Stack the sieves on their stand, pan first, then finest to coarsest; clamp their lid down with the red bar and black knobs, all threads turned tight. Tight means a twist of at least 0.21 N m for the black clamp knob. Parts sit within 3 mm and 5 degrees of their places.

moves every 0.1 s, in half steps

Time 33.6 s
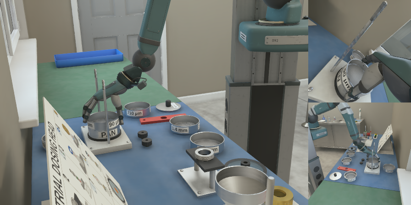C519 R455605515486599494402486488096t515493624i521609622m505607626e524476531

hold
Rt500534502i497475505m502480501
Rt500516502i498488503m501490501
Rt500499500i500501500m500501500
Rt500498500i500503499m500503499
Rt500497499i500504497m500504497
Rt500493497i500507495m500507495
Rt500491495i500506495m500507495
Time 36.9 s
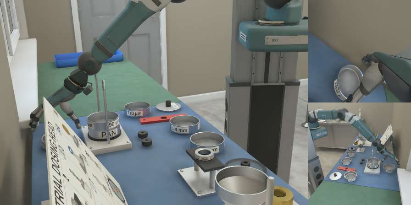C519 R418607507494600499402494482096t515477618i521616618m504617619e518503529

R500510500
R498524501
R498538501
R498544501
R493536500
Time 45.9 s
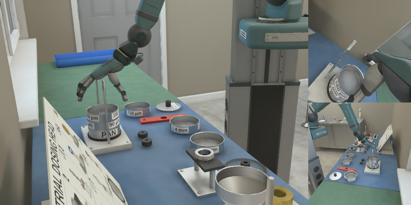C519 R455586516491600496401491487096t516476616i521618617m504618618e531459533

R501450502e506452501
R500456500e503456501
R500464500e497464499
R500478500e492472498
hold
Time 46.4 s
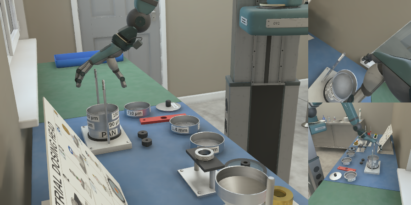C519 R455575516492600496401491487096t516476616i521618617m504618618e531449533

hold
R502500499
hold
R500498500
R504500499
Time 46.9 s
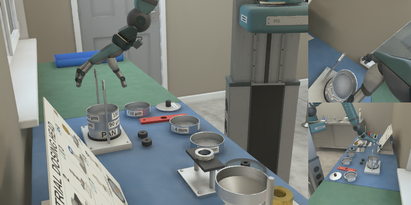C519 R455575516491600496401491487096t516476616i521618617m504618618e530449533

R517504496
R537510490500496500500
R564518481500492500500
R586526474502490499500
R597530472502488499500
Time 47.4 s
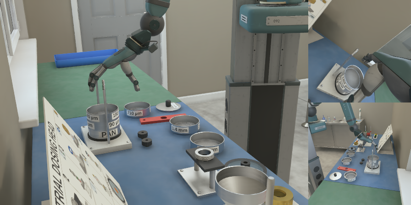C519 R469579512492600496402491482096t516476616i521618617m504618618e532447530

R603532470502488499500
R605532471502486499500
R604532469502486499500
R603532468501484497500
R606532468501482497500
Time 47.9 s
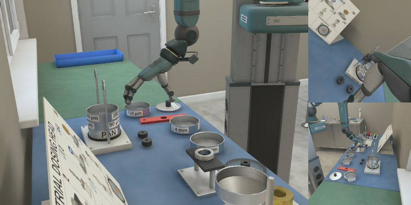C519 R497587505493600496405492469096t516476616i521618617m504618618e533449521

R606532468502482499500
R605532466502480499500
R605532466502478499500
R603532468502476499500
R598530471502476499500
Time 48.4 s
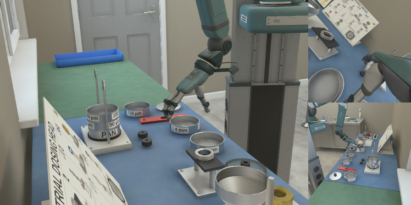C519 R525596497494600496413493451096t516476616i521618617m504618618e534460506

R583530476502478499500
R556532482499486498500
R530534487499492498500
R513532494
R503526498
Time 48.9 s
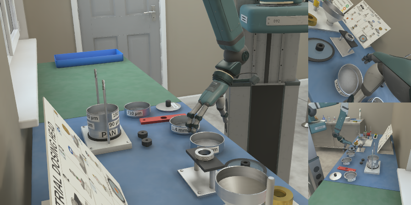C519 R538605493495600496420494441096t516476616i521618617m504618618e535472496

hold
hold
hold
R500512500
R500526500
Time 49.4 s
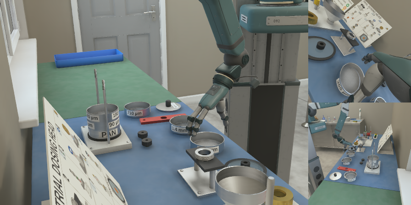C519 R538607493495600496420494441096t516476616i521618617m504618618e535475495

R499538498
R500546500
R500540500
R500528500
R500516500
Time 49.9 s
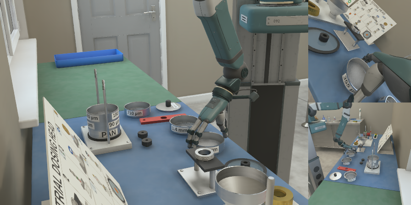C519 R538617493495600496420494441096t516476616i521618617m504618618e533486494

hold
hold
Rt499502501i500493504m500494504
Rt499512507i500487508m500488507
Ri500493505m500488506
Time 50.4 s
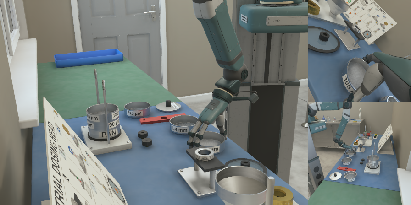C519 R538618493495600496420494441096t515482620i521612621m504610624e533486494

Ri500502498m500488503
Rt501504502i500504497m500488501
Rt501505502i500501498m500499500
Rt500520506i499481507m500496501
Rt500536507i499472509m500491502
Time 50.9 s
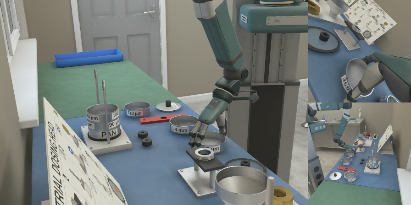C519 R538618493495600496420493441096t515482621i521613621m504604625e533486494

Rt500548505i499465508m500485501
hold
Rm501486500
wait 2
R500500500500500500500
hold
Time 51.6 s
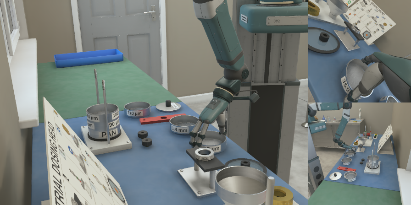C519 R538617493494600495420492441096t514486622i522610622m504601626e533487494

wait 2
R500500500500500500500
hold
Rt503545504
hold
Rt502531505i498479506m500491500
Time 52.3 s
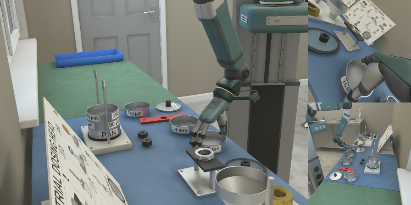C519 R538617493494600494420492441096t514486622i522610622m504602626e533487494

Rt500509502i499494502m500497500
Rt499499500i500502499m500501500
Rt499497499i500504498m500503500
Rt499495498i500506496m500505499
Rt500491494i500511491m500513494
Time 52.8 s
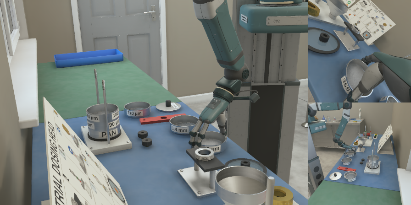C519 R538617493494600495420492441096t514479620i522614621m504607625e533487494

Rt499492494i499509492
Rt499495496i499505495
Rt502502501i499497502
Rt502504502i500495504
Ri500495503
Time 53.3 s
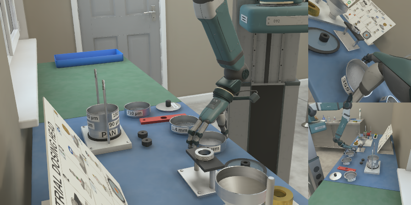C519 R538617493494600495420492441096t515476617i521618617m504617620e533487494

hold
hold
Rt502501500
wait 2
Rt499500500
R502502503502500499500
R506504506503500498500
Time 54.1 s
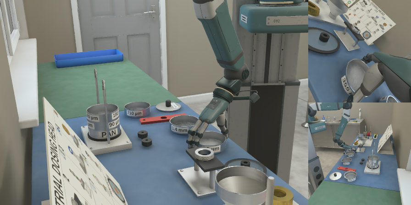C519 R538618493494600495420492441096t516478617i521616618m504617620e533487494

R507504507
R506502506
R504500502
R503500501
Rt500504503i500495504m500493504
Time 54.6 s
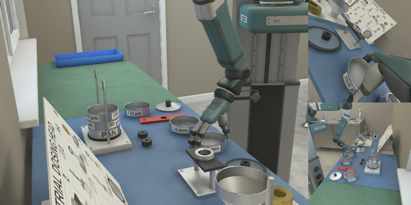C519 R540618494495600496420494441096t515478617i521616618m504617620e533487494

Rt500511506m500487506
Ri500500499m500487505
Rm500488502
Rt500499499i500497501m500501500
Rt500513503i499485507m500496501
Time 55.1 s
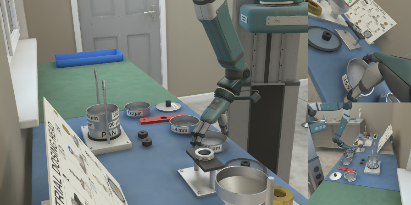C519 R540618494495600496420493441096t516486622i521615618m504606625e533487494

Rt500528504i499476508m501491501
Rt500539502i499472506m501485501
Ri499473505
Ri499474505m500485501
Rt501535502
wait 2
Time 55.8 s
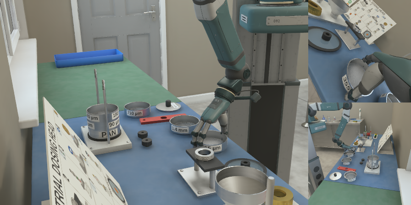C519 R540618494495600496420493441096t515492623i521607623m504604625e533487494

R498488501
R494474502
R471460507502508499500
R448450515500516500500
R423448522500520500500m501483501
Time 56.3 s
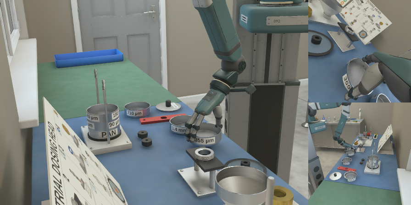C519 R534610496495600496417494445096t515493624i522609622m503606625e532477499

R411452525500522500500
R406454529500522500500
R406456531500520500500
R405456530501518502500
R406454529501516502500
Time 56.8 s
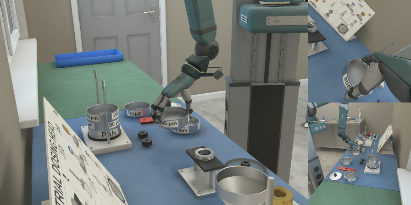C519 R509598503494600497408494462096t515493624i522608622m503606625e529459515

R407454530500516500500
R406454531500514500500
R405458530501512502500
R403464531501512502500
R401474532500512500500t500533501i498473505m502481501
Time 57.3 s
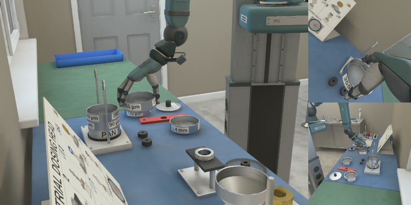C519 R483587510494600498403494475096t515493624i522608622m503606626e531450526

R400484530500512500500
R405494527500510500500
R413498521499508503500
R430504510
R445508500
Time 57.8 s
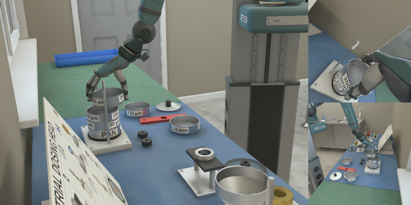C519 R459585516494600499402494483096t515494624i522608622m504606626e527455531

R467512498
R487516499500500500500
hold
hold
hold
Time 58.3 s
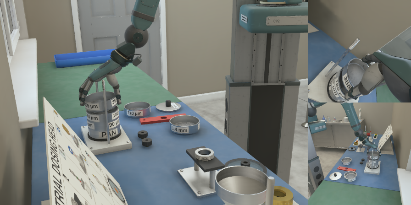C519 R455588515494600499402494483096t515494624i522608622m504606626e525459531

hold
R503502501498502504500
R504504499497502507500
R504508499497502507500
R504510499496504505500
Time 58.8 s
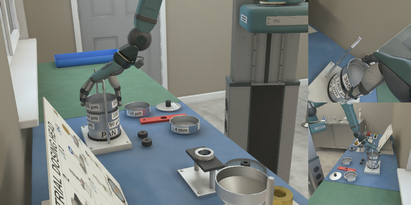C519 R455590515490599497402490485096t515494624i522608622m504606626e524460531

R503514501
R503514501
R503508501
R500502500t500532501i497474505
hold
hold
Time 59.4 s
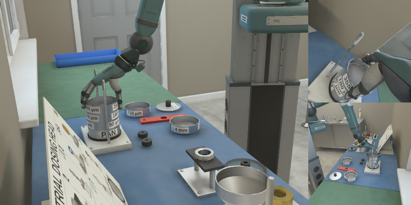C519 R455592515489599496402489486096t515493624i522609622m503606626e524462531

Rt500523502i498480505m502485501
Rt500508501i499493502m501495500
Rt500499500i500501499m500501499
R500502500t500497500i500502499m500503499
Rt500495499i500503497m500504497
Rt500488495i500507495m500507495
Rt500488494i499508494
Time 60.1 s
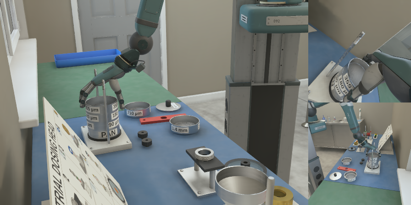C519 R455592515489599496402489486096t516484621i522616617m503614621e523462531

Rt500493496i499504498m501501499
Rt500500499i500497503m501498502
Rt500502501i500492506
Rt500502501
Ri500496502m500499500
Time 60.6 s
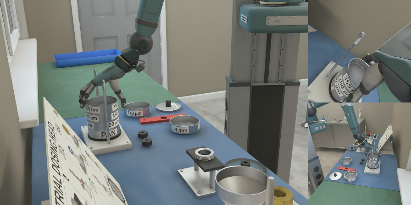C519 R455592515489599496402489486096t515481619i521613620m504613622e523462531

hold
R500498500t500497499i500505497m500506496
R500486500t497494497i500506496
R504470502
R522458514500502500500
R542456530502504499500t501499499
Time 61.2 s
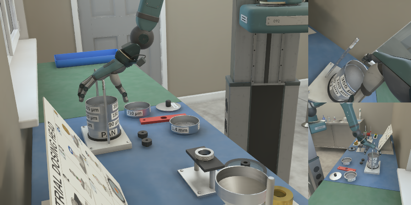C519 R457586516489599496402489486096t513476617i521618617m504619618e526457532

R564472549502506496500t502499499
R578494563503508493500
R575512577503512493500
R561522589504516495500
R541532598502520496500
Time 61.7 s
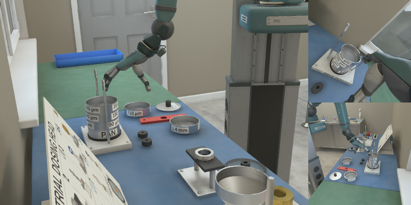C519 R475585534493600499400493495096t515476616i521618616m504619618e529449541

R526540605501522497500
R517542606502524499500
R513544607500524500500
R512542602500524500500
R510540592500520500500
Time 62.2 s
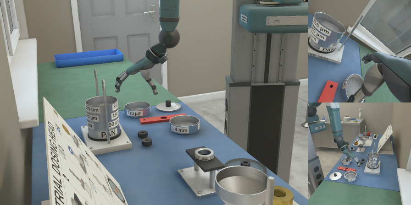C519 R480596562494600500402494518096t515476616i521618616m504619618e525458558

R507540565502514499500
R504538538501508502500
R502534518
R502528506
R502516503
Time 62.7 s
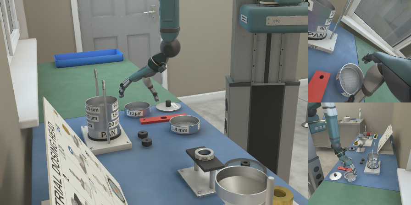C519 R481606571493600501403493525096t515476616i521618616m504619618e523468564

R501504502
hold
hold
R500510500
R500524500
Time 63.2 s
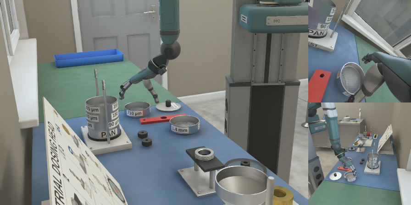C519 R481608571493600501403493525096t515476616i521618616m504619618e522469565

R500536500
R500544500
R502540499
R500530500
R500514500500500500500
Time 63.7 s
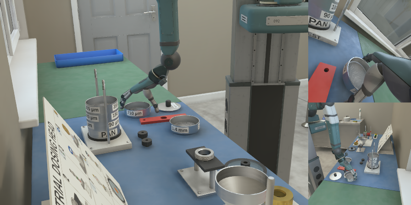C519 R481618571494600501403493525096t515476616i521618616m504619618e520479565

hold
hold
Rt500508505i500489507m500487507
Rt500512507i500488508
Ri500494503m500487505
R503502501t501507503i500503497m500488502
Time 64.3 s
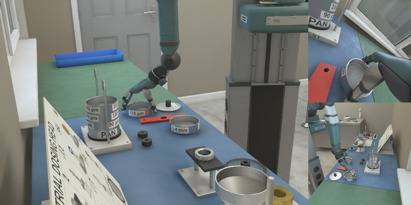C519 R481618571493600501403493525096t514482621i521614621m504605625e520479565

Rt501503501i500503496m500488500
Rt500511504i500489505m500498501
Rt499526506i499477508m500493501
R500502500t500542505i499469508m500488501
Rt500546504i499467507m500484501
Rm501484501
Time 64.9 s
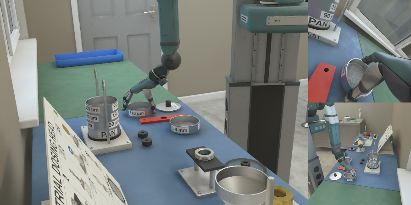C519 R481617571493600501403493525096t515490623i521609623m504604625e520479565

Rt501540503i499469506m501483500
hold
hold
R500500500500500500500
hold
hold
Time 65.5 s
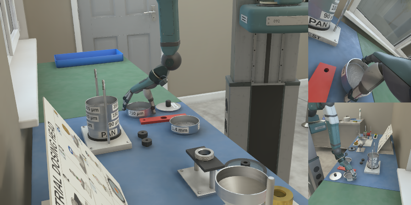C519 R481617571492600502403492525096t514488623i522609623m504604625e520479565

hold
Rt501537504i498473506m501484501
Rt500516504i499488504m500493501
Rt500499500i500501500m500501500
Rt500499500i500502499m500502500
Rt500499500i500503498m500504499
Rt501494496i500509492m500511493
Rt499489493i499510491m500512492
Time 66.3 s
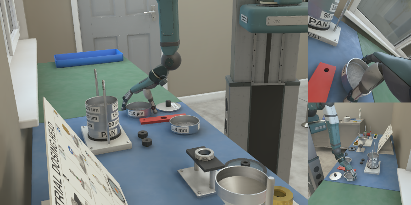C519 R481617571493600502403492525096t514482621i522615619m504610624e520479565

Rt501492494i499505495m500507495
Rt501499498i499497502m500502499
Rt503502501i500494505
Rt502502502m500499501
hold
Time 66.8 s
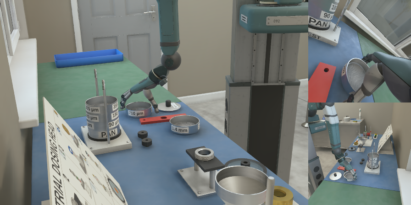C519 R481617571493600502403492525096t516476617i521616618m504617619e520479565

hold
R506502498499500498500t499501500
R512504497t498504502i500494504m500494504
R511502498t499511506i500488507m500488506
Ri500495503m500488505
